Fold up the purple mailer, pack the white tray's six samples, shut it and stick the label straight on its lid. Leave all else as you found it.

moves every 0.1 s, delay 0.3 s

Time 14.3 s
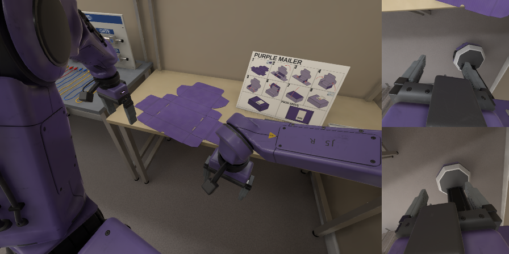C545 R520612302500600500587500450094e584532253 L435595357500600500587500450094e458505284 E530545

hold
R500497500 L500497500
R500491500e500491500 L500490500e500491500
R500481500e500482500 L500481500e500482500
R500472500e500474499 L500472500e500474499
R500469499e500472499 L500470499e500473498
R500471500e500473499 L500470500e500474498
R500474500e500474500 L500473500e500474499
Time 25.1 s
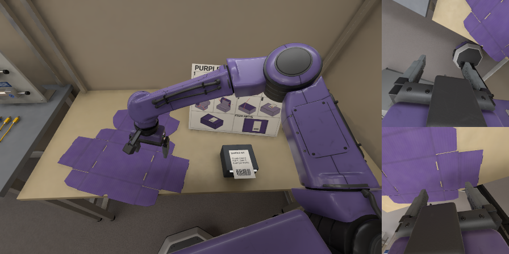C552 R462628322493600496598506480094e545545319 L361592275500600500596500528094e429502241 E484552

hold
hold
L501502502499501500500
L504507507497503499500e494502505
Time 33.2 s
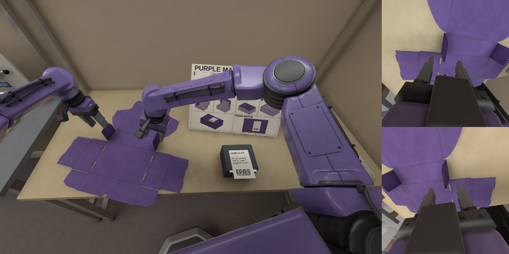C552 R462634341482598505596519478067e548553322 L397634355517598496596482478067e397558277 E484552

R536520454497500491514e508493498 L449520476502500508513
R525530459e497501500 L461530475
R512538465499500496500e488510503 L474538475500500504500
R504532477 L487532482
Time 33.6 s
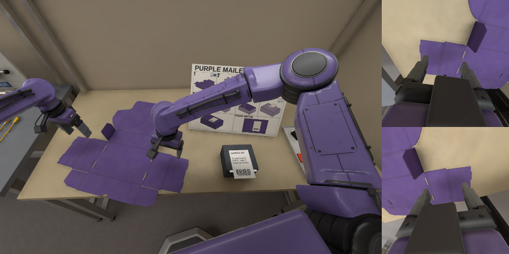C552 R476639325492600503597509477093e555548321 L377639347507600499597492478093e388557270 E484552

L495518491500500501500
hold
hold
hold
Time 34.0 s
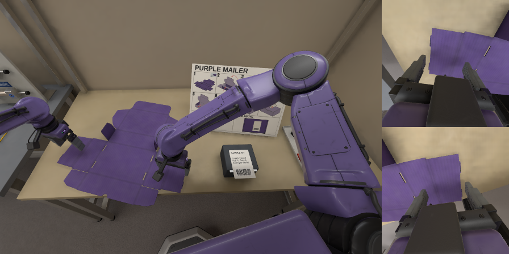C552 R480650314497600502597504477094e554550322 L369650340503600499597497478094e383560265 E484552

hold
hold
R498512501 L498512500
R497523501499499500500 L497522499
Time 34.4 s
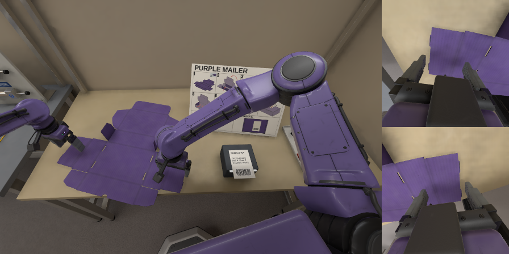C552 R480650314496600502597504477094e553550322 L368650339503600500597497478094e382560265 E484552

R496526500 L498526498
R496519501 L499519499
R496509501 L502509499
R497503500e497506501 L504502499500500500500
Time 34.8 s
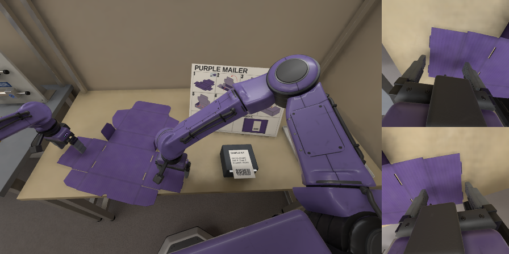C552 R479655314497600501597504478094e551552322 L368655339503600500597497478094e382562266 E484552

R495503501 L505501499
R494502501 L504501500
R494499501 L502498500
R495496501 L503494500
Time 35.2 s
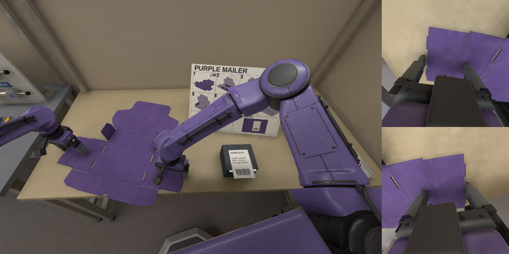C552 R478658314497600501598503478094e548555323 L368658339503600500597497477094e383564267 E484552

R495490501 L504489500
R495485502 L506485499
R493480502 L509482498
R490479502e501492498 L511480498
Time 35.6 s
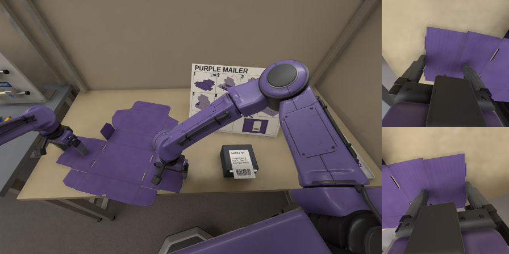C552 R478657314498600500598502478094e549555323 L369657339502600500597498478094e383563266 E484552

R486478503e499493498 L514480497499500498500
R483479504 L517481497
R480481505 L521483496
R477483506 L523487495
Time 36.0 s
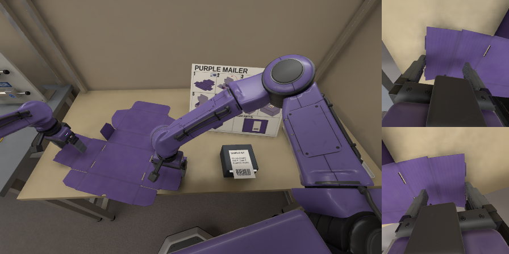C552 R476651314498600500598502478094e548552322 L370650339502600500597499478094e382559265 E484552

R475489506 L525491495
R473493507 L525496495
R472498507e484507499 L526500495e498494495
R474502507e486509500 L523504495
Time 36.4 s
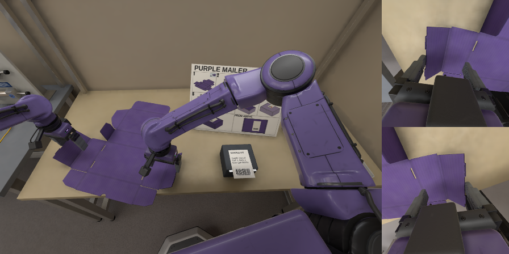C552 R471644316499600500598501478094e545550322 L375643338501600500598499478094e382553263 E484552

R490507503e499507502 L507508499
R509513498e514502503 L487513503
R524519495e525503505 L473519507
R528523494e526504505 L470523508
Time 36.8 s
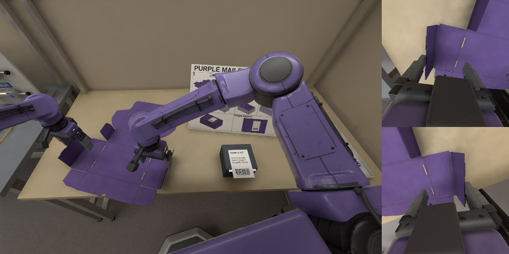C552 R463641318500600500598500478094e539550321 L383641336500600500598500478094e382549262 E484552

R525521495e526506505 L472522507
R520513493 L476516503
R508497483 L483500488
R497483469 L489483470
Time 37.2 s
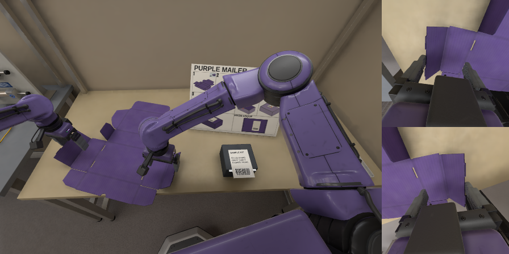C552 R472645316499600501598501478094e544550322 L374644338501600500597499478094e381553263 E484552

R483481457e478484492 L499480454
R473488453e465489491 L506488446
R465499457e456499491 L512501446
R461508464e453505490 L518509450
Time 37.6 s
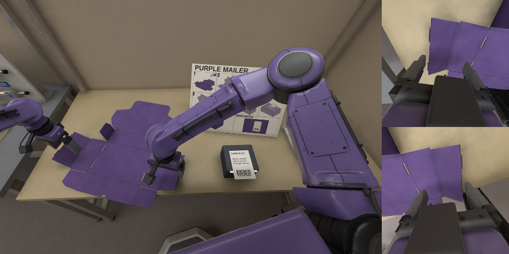C553 R474644308496600500598504478094e549548320 L369644332503600499597497478094e379554258 E484552

R460519476e454516491 L526519460
R462526488e459522492 L531525471
R473521497e472520495 L525521484
R486512501e487512498
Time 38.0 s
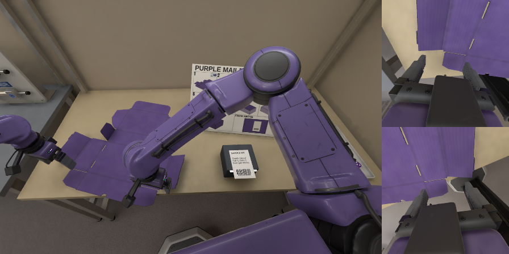C552 R463644294497600501598503478094e536546317 L374644314503600500597497478094e373548243 E484552

L504504499
hold
hold
R499512500 L498512499
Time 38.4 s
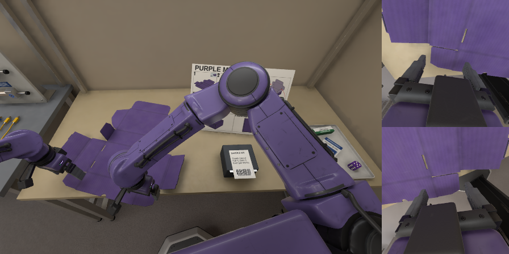C552 R454650292497600500598503478094e524552315 L381650309503600499597497478094e372548240 E484552

R498523501 L497523500
R497526501 L498526499
R496518501 L500518500
R497508501e496508500 L503508499
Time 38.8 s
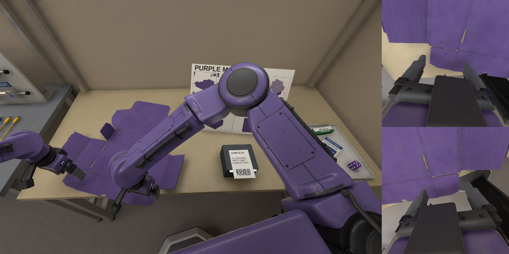C552 R454652292497600501598503478094e524552315 L381652309503600499597496478094e371548241 E484552

R496502500e498505500 L504502499e498503498
R496501501e498505500 L506501499e498503498
R495501501e497503499 L505500499e499501498
R496498501e498500499 L504498499
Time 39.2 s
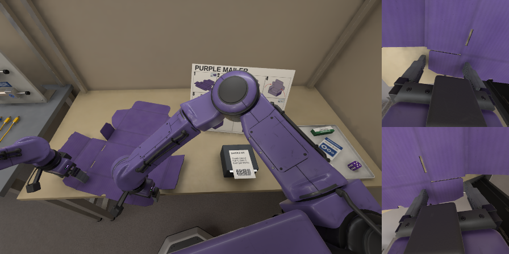C552 R453658293496600501598504478094e521556315 L381658309503600499597497478094e372551244 E484552

R497494501e499498499 L504494499
R498489501e501494499 L504489500
R496484501e501493499 L505484499
R494481501e502492499 L507481499
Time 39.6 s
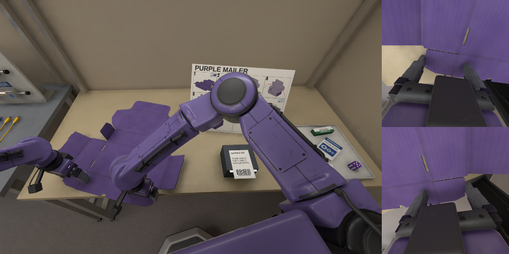C552 R452658293497600501598503478094e521557315 L382658308503600499597497478094e372551243 E484552

R491479502e500492498 L509480498
R488478503e499491497 L513479497
R485479504e496493496 L516479496
R481481505e494497496 L519481495
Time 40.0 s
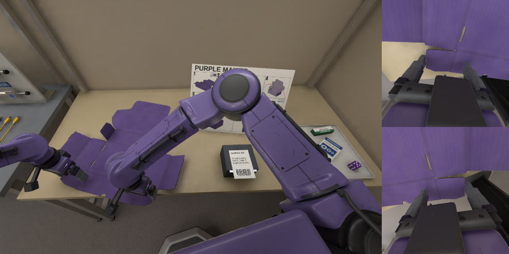C552 R451652293497600500598503478094e521555314 L383652308502600499597498478094e371549241 E484552

R479484505e493500496 L520485495
R482488505 L517489496
R488491503501500501476 L511491498500500499476
R492494502 L509494498
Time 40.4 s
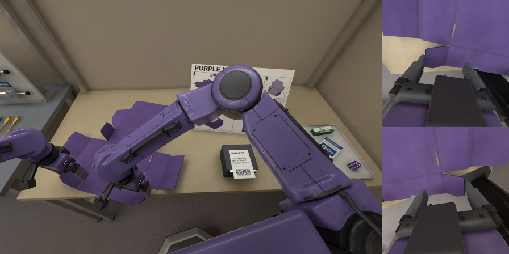C552 R446645294498600500598502478094e520552313 L388645307502600499597498478094e372545239 E484552

R492496501500500502463 L509497498499500498469
R488499503499500509500 L513500497496500492500
R483503505499500516485 L517503497492499486485
R480510506499501522500e518511513 L520510496490499481500
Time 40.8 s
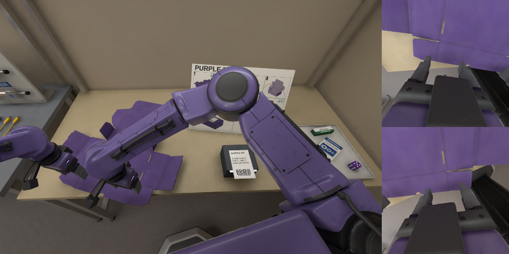C552 R441642295497600501597503478055e518552312 L392642306503600499597497478055e373543237 E484552

R481517505500501523492e517516513 L520516497489499480492
R485522504499502522500 L516522497490499480500
R488524502500502520500 L512524497491499482500
R492523502499502517500 L507523498493498485500
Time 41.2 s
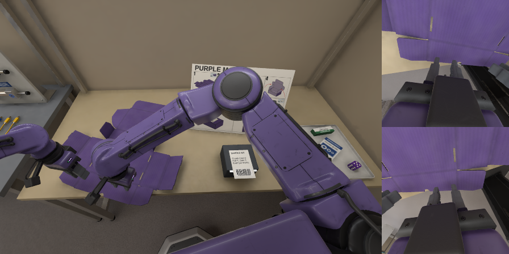C552 R436644297479598500595521477022e521554314 L398644305519598491596479480022e372545239 E484552

R496520500500501514500 L505520499495498488500
R499513500500500509500 L502513500497499493500
R500507500500500505500
R500501500
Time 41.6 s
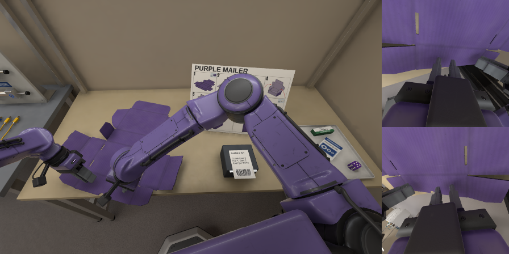C552 R431652297457590500587542475022e525560317 L402652304539590481589458485022e372554245 E484552

R501497499500500499500 L500497499
R502479499503500494500e497483496 L499482499504500503500
R502460500506498489500e493468491 L497465499509500507500e492483469
R502449503510491484500e492465489 L492452499514500511500e490478455
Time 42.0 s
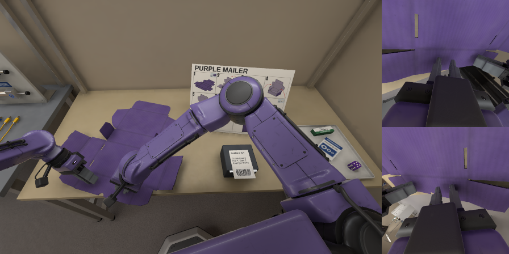C552 R431654298451587500585547475022e526563318 L402654304543588479587453486022e372557247 E484552

R502453507511482482506e490475489 L486452496517500514500
R501467512510473483500e491493494 L476463493520499517500
R499482518508467485510e493506498 L468477491522498519500
R498496522507464487500e493517501 L465492491522497520500
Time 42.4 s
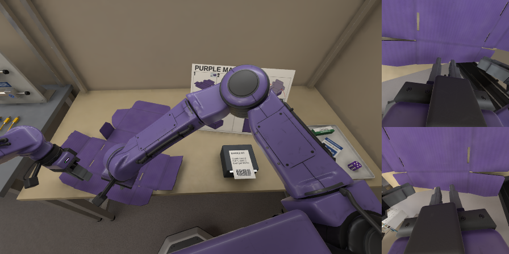C552 R432642298463593505591537483023e525554316 L401643304535593490591463481022e370552239 E484552

R496503525507463489511e492522501 L468501493520497518504
R496508526506462491500e491525501 L480504496513498512500
R496512527506462493512e491525500
R496515528505462494500e491526499 L497502500501500503500
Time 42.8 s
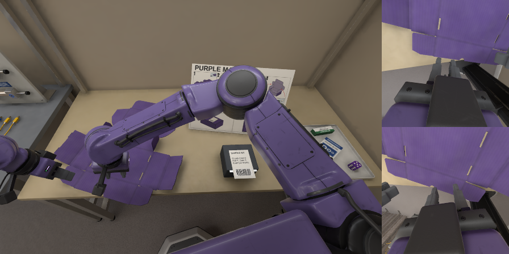C552 R432635304478598504595520523049e523554315 L390635301514598515597490477022e366555216 E484552

R497517528505461494512e491526497
R497520527505461495500e490529497
R497523525505461495521e491530495 L500500499
R498530524505461496500e491531494
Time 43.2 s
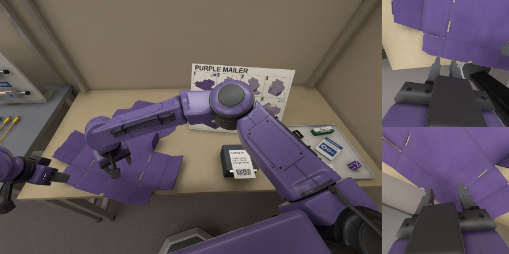C552 R430640314486599502576510564073e520563315 L386636300506597524598500478026e365566206 E484552

R499533522504463497500e490529492
R500525516503474499500
R500513508
hold
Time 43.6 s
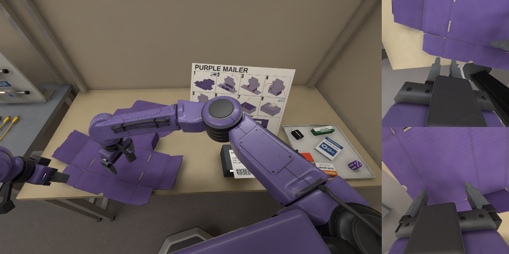C552 R429647323491600502538502592094e516572313 L386635300505597524598500478026e365566207 E484552

hold
hold
R504492491499514500500 L497502504497500499500e500483512
R509484482498527501500 L494505508494501498512e502466527
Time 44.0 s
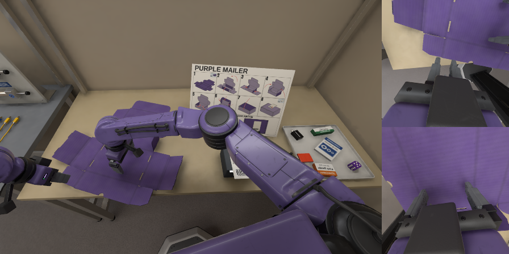C552 R429654326491600502522500598094e514579312 L386636300505597524598500478026e365566207 E484552

R512478475497537502500 L492507512492501497500
R514478474497539502500 L493507513492501497513
R516481474496539502500e513471507 L493506513493501496500
R517485472495539502500e514473506 L492506512493502496513
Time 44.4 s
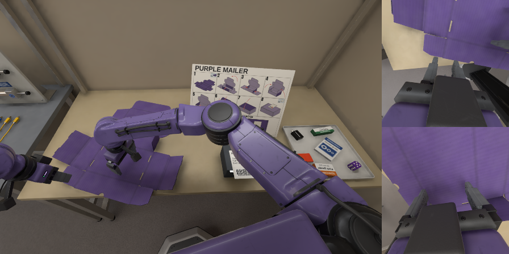C552 R431650322491600503540501592094e516576313 L385637302507598519597498477038e365561210 E484552

R519491471495539503500e516477506 L492507512492502496500
R521495471495539503500e515475504 L492507512492501497512
R523499471495539503500e513476502 L493508512492501497500
R523499471495539503500e512475500 L493508512493501497511
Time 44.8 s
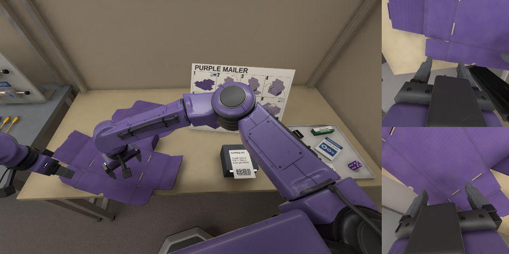C552 R436644313489599503577507564094e522565316 L382639306512599510597491476063e367552223 E484552

R522499471495539504500e509475498 L493509510493501497500
R522500471495538504500e508475497 L494512508494501497508
R521510474495535505500e505481497 L496514505496501497500
R518519478496530506500e501489497 L498518503498501497500
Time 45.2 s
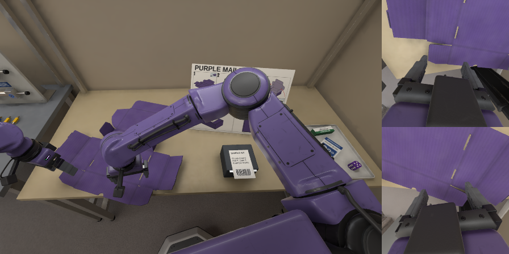C552 R444643303486599504597513521094e526556317 L380642310516599500596485476086e369550234 E484552

R511528486498519505500e495502498 L500523501500500498500
R504530493 L502527499
R497522499 L504521498
R494510501 L506510499
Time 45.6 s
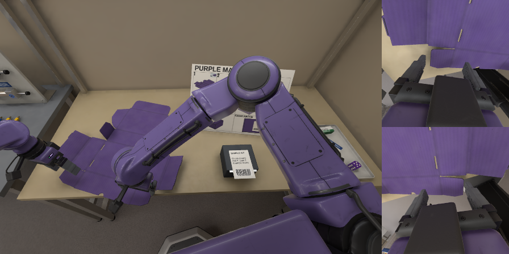C552 R450647294481598505596519480094e528550316 L378648312520598494595480476094e370552241 E484552

R493501502 L507501499
R493497501 L508497498
R493492502 L508491497
R492486502 L508485498
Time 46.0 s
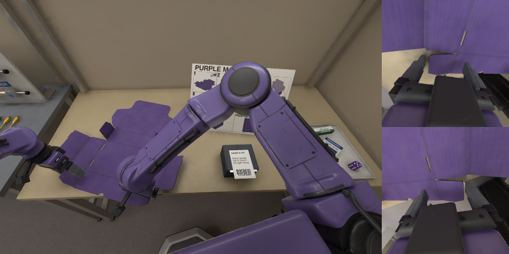C552 R450654293480598506595521476094e525552316 L380654311520598495595479476094e371555243 E484552

R489481503 L511481497
R486480504e500496499 L514481497
R483480505 L518481495
R481482506 L519483495
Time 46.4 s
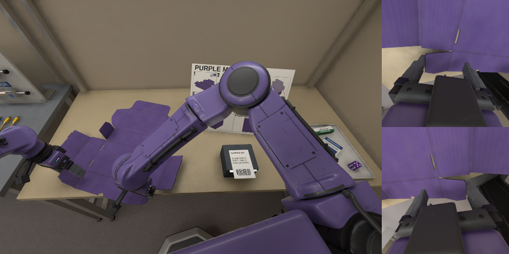C552 R447651294481598506595520476094e524552315 L382650311519598495595480476094e371553242 E484552

R484485505 L517485496
R488488503500500501476 L512488497500500499476
R491492502 L509492498
R491496502499500501460 L509496497499500499472e499500498
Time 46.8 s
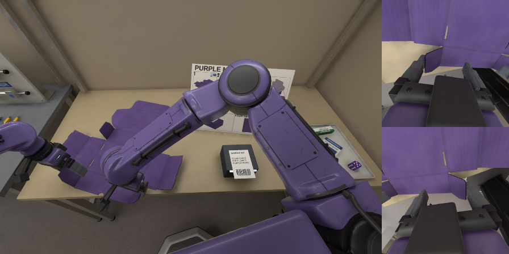C552 R442644296481598506595520476094e523550314 L388644309519598495595480476094e371549239 E484552

R487500503497500502475 L513500496496500499500e502499505
R483505503495500504476 L517505494493500499485e504500512
R480511504496500508500 L519511494492500495500
R481518505498501512492 L519518495492499491492
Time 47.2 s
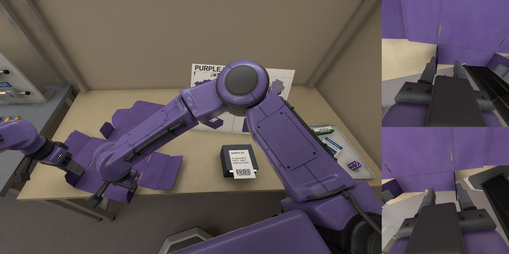C552 R438642296480598505595521476045e522550314 L391642309520598495595479476045e371548238 E484552

R484523505499501515500e505520507 L516523496492499487500
R488525504500502517500e508519508 L513524497492499486500
R492523502500502516500e510518508 L508523498493499486500
R497520501500501514500e508513506 L505520499494498488500
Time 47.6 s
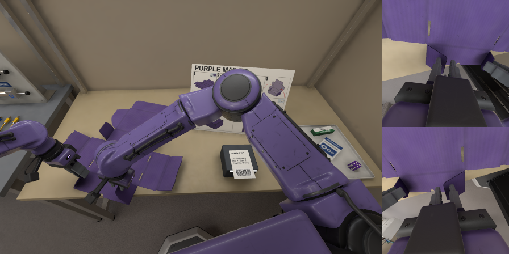C552 R431646298470596501592529474022e521556314 L397646307527595486593471479022e372549242 E484552

R499513500e506509504 L502514499
R500507499500500504500
L500503499500500499500
R500500499500500499500 L500500499500500500500
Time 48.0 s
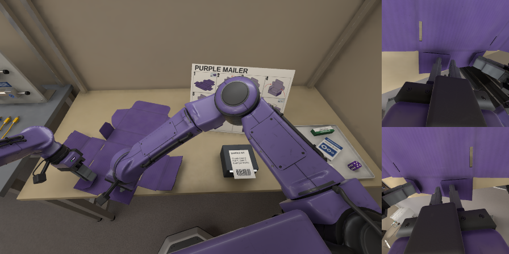C552 R429653299454589501585545473022e523562317 L401653306542588479588455484022e372556248 E484552

R501483499502500494500 L498485499504500503500
R502463498506498488500e492469490 L496467498509501507500
R502450501509491484500e491466488 L491453497514501510500
R503452504510482482506e492477490 L487451493517500513500
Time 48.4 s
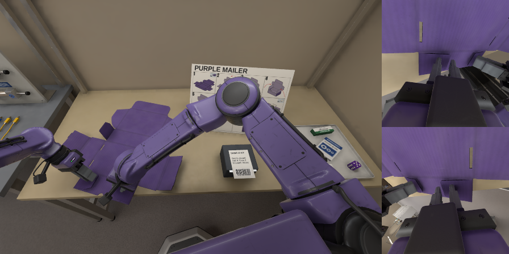C552 R429653299452588502584546473022e524562317 L400654306543588479587454484022e372558249 E484552

R501467511509473483500e492493494 L476463491520499517500
R499482517508467484510e493507498 L467476491522498519500
R498495522507464487500e493518501 L464491493522497519500e487530433
R497503524506463489511e493523502 L468501495520497517504e491548443
